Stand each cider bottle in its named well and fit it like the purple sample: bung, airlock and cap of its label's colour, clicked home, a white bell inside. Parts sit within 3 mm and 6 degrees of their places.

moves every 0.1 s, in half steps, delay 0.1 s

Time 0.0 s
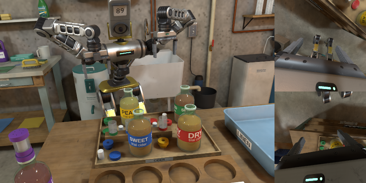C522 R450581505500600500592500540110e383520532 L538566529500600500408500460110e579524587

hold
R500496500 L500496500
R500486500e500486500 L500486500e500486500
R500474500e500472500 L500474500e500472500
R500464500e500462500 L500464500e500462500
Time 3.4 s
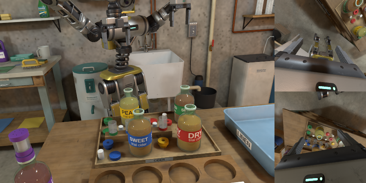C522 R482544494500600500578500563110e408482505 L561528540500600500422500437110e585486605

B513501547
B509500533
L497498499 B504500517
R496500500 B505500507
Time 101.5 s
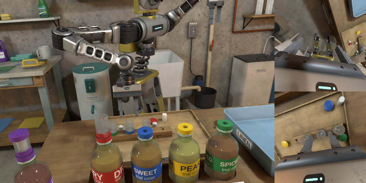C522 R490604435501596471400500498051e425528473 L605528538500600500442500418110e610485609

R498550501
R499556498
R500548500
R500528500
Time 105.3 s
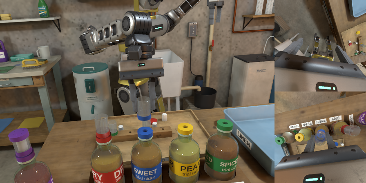C522 R505564371504595471401500488035e462529444 L605528538500600500442500418110e610485609

R500502500
hold
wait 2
R499508503
R500516504
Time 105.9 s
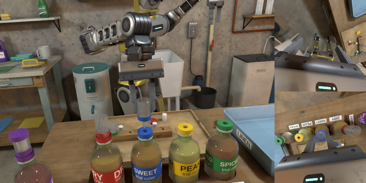C522 R505564371504596471401500488035e462529444 L605528538500600500442500418110e610485609

R499518503
R499520498
R500526500
R500530500
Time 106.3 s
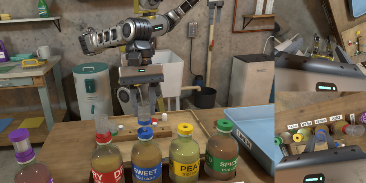C522 R505568371504596471401500487035e461530444 L605528538500600500442500418110e610485609

R500532500502500499500
R500534500504500498500e501500497
R500534500504500500500e503500497
R500546500507500501500e507506495
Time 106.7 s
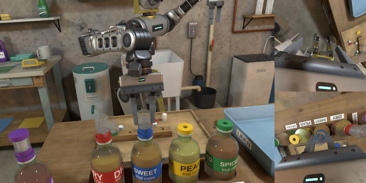C522 R505574371505596471401501488035e460530445 L605528538500600500442500418110e610484609

R499548498e508508494
Re504508498
hold
hold
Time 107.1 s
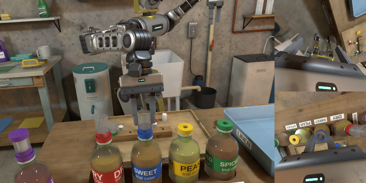C522 R505574371504595471401501488035e461530444 L605528539500600499442500418110e610485609

R500534500507500501500
R500522500504500500500
R500510500502500499500
R498500501500500500516
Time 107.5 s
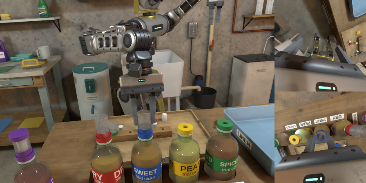C522 R505574371504596471401500488035e461530445 L605528538500600500442500418110e610485609

R500498500
hold
R501496502
R500494500
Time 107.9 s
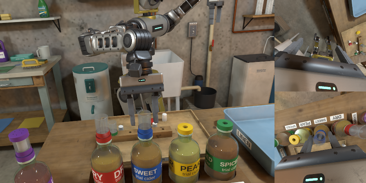C522 R505574371504596471401500488051e460530445 L605528538500600500442500418110e610485609

R500478500
R501458502
R501448513
R503454527
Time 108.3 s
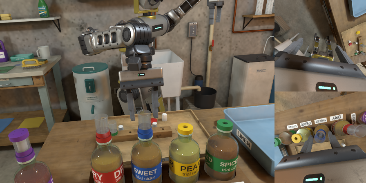C522 R505569371504596471401501488051e461529445 L605528538500600500442500418110e610485609

R502476554
R502502580
R504522594
R505534601500498500500
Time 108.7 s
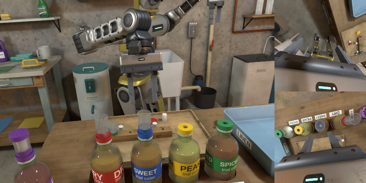C522 R505563382504595470401500488051e453529448 L605528538500600500442500418110e610485609

R505544602
R505548601
R506552598
R507558595503498501500e468506527 Le500500500
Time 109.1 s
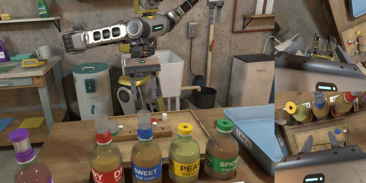C522 R506571404504595469401500487051e441530455 L605528538500600500442500418110e610485609

R506564593
R505566587502498499500
R504572579
R504574568
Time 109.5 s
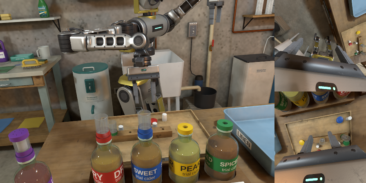C522 R507585425504595470401500486051e435530460 L605528538500600500442500418110e610485609

R502570549
R501560528502498499500
R501544513
R502528504
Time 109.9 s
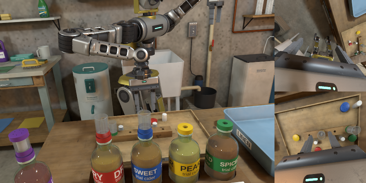C522 R507600436504595471401500485051e436529460 L605528538500600500442500418110e610485609

R500516500
hold
R500502500
hold
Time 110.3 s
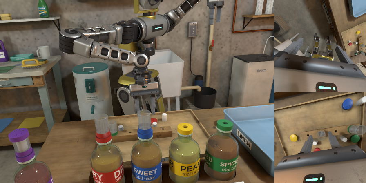C522 R508604436505596471401500485051e437530459 L605528538500600500442500418110e610485609

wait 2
R500526500
R498550501
R498556501
R501548502
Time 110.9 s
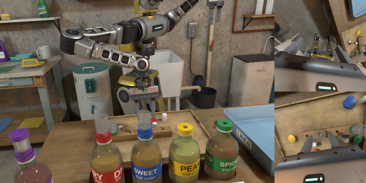C522 R507610436505596471401500485051e438530458 L605528538500600500442500418110e610485609

R500530500
R500512500
hold
hold
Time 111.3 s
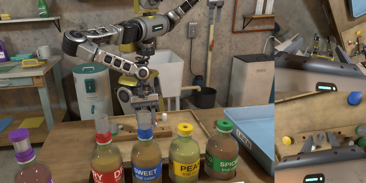C522 R508617437505596471401500485051e441531456 L605528538500600500442500418110e610485609

R500500500500500500469
hold
hold
hold
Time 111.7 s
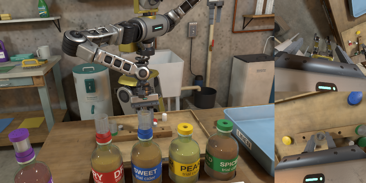C522 R508617437505596471401500485035e441531456 L605528538500600500442500418110e610485609

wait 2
R498480501
R499456498
R505436491
R509424481e485500511
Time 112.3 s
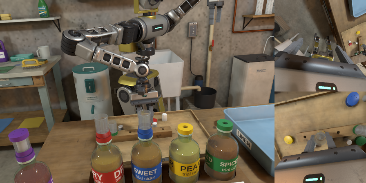C522 R507612436505596471401500485035e439530457 L605528538500600500442500418110e610485609

R515422460501498502500e497506503
R522424440500496500500
R527428432500494500500
R530432428498492501500
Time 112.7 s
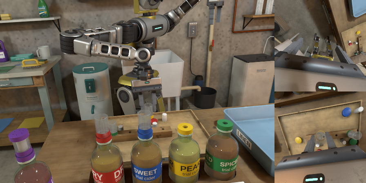C522 R511595428505596471401500484035e438531458 L605528538500600500442500418110e610485609

R533436425498492501500
R531440421500494500500
R531442421500494500500
R533444420498492501500
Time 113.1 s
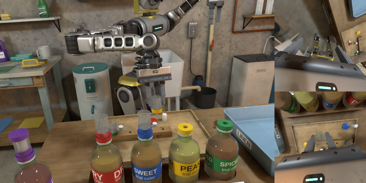C522 R518581412506596472402500478035e446531452 L605528538500600500442500418110e610485609

R532444418497492499500
R531446417499494498500e562488473
R531452417500494500500e571482473
R533456416498494501500e578482474
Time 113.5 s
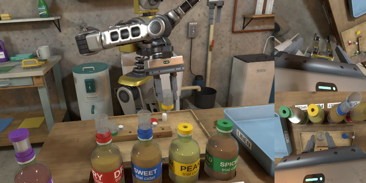C522 R525568394508596472404501473035e459529445 L605528538500600500442500418110e610485609

R530466424e576482480
R524480435
R516498452497498499500
R511514469
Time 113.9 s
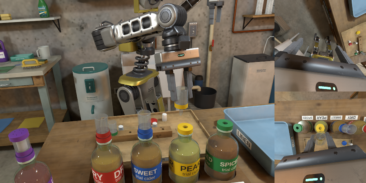C522 R532561377509596473405500470035e476525441 L605528538500600500442500418110e610484609

R504518485498500501500
R500514496
R500510500
hold
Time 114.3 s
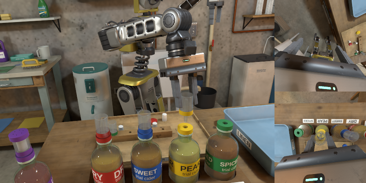C522 R533563373509596472405500469035e480526440 L605528538500600500442500418110e610484609

hold
hold
R498508501
R498516501
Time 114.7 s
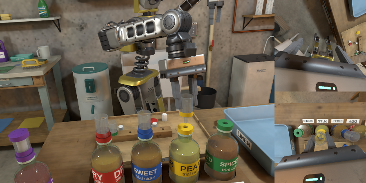C522 R533564373509596472405500469035e480526440 L605528538500600500442500418110e610484609

R498518501
R500518500
R500522500
R500526500
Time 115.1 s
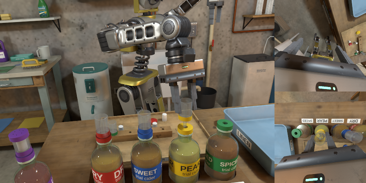C522 R533568373509596472405500469035e479527440 L605528538500600500442500418110e610484609

R500526500
R500526500
R500526500503500501500
R500528500504500500500
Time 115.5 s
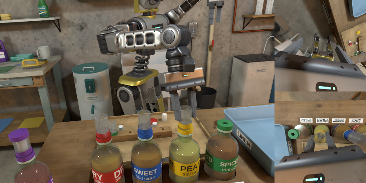C522 R533573373509596472405500469035e478529440 L605528538500600500442500418110e610484609

R500540500505500502500
R500550500508500503500
R500550500
hold
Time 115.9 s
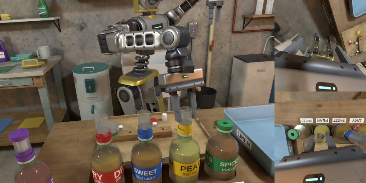C522 R533574373510595472405501469035e479530440 L605528539500600500442500418110e610484609

hold
R500538500506500504500
R500524500503500503500
R500512500502500499500
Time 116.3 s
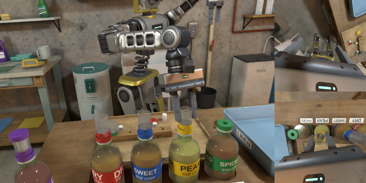C522 R533574373509595472405500469035e479530440 L605528539500600500442500418110e610484609

R500500500500500500516
R500498500
R500496500499500498500
hold
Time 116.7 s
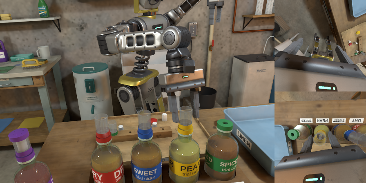C522 R533574373509595472405500469051e478530440 L605528538500600500442500418110e610485609

R500496500
R500480500
R499460503
R492450508
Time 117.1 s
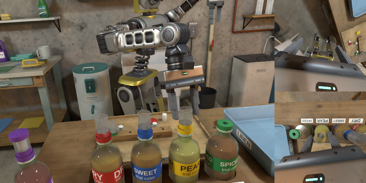C522 R533570373510595472405501469051e478529440 L605528538500600500442500418110e610484609

R485452515500502500500
R467470534500506500500
R447492554498512501500
R435508566498518501500
